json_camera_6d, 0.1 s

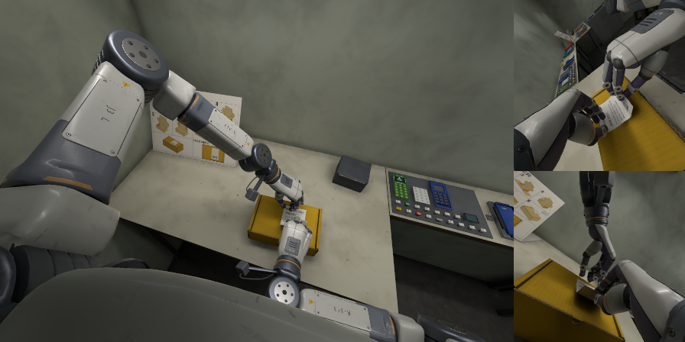R 105 173 614, 21 2 98, 26 -97 -3, 0, tips 14 42 123, 17 51 125, 4 54 124, -12 51 121, -27 51 109. L 103 117 663, 6 63 77, -96 -17 22, 10, tips 15 -35 124, 21 -59 125, 4 -59 125, -12 -60 122, -28 -62 110. Head 18 52. Camera 1565, 0 -62 -79
{"right": {"position": [0.105, 0.173, 0.614], "rotation": [-0.943, -0.261, 0.205, 0.260, -0.965, -0.031], "gripper": 0.000, "thumb": [0.014, 0.042, 0.123], "index": [0.017, 0.051, 0.125], "middle": [0.004, 0.054, 0.124], "ring": [-0.012, 0.051, 0.121], "little": [-0.027, 0.051, 0.109]}, "left": {"position": [0.103, 0.117, 0.663], "rotation": [-0.272, 0.755, -0.597, -0.960, -0.174, 0.217], "gripper": 0.010, "thumb": [0.015, -0.035, 0.124], "index": [0.021, -0.059, 0.125], "middle": [0.004, -0.059, 0.125], "ring": [-0.012, -0.060, 0.122], "little": [-0.028, -0.062, 0.110]}, "head": [0.315, 0.909]}

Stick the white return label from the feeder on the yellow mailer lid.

{"right": {"position": [0.105, 0.173, 0.614], "rotation": [-0.944, -0.261, 0.204, 0.260, -0.965, -0.030], "gripper": 0.000, "thumb": [0.017, 0.053, 0.118], "index": [0.020, 0.037, 0.118], "middle": [0.004, 0.051, 0.123], "ring": [-0.012, 0.052, 0.121], "little": [-0.027, 0.051, 0.109]}, "left": {"position": [0.122, 0.129, 0.669], "rotation": [-0.272, 0.757, -0.594, -0.962, -0.210, 0.174], "gripper": 0.010, "thumb": [0.015, -0.034, 0.124], "index": [0.021, -0.060, 0.125], "middle": [0.004, -0.060, 0.125], "ring": [-0.012, -0.060, 0.122], "little": [-0.028, -0.062, 0.109]}, "head": [0.316, 0.908]}
